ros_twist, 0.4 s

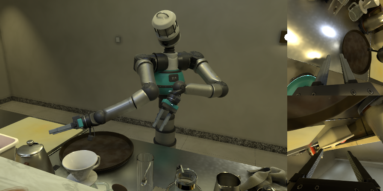R 226 -701 127, -4 -98 -19, 87 -13 47, 78. L 346 -221 127, 21 -60 -77, -26 -79 55, 29. Camera 1293 -671 629, -89 35 -31, 36 93 1

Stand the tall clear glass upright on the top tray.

right_twist: {linear: {x: 0.095, y: 0.126, z: -0.057}, angular: {x: 0.59, y: -1.16, z: -0.72}}
right_gripper: {position: 0.078}
left_twist: {linear: {x: 0.005, y: 0.070, z: 0.035}, angular: {x: 0.08, y: -0.06, z: 0.02}}
left_gripper: {position: 0.048}
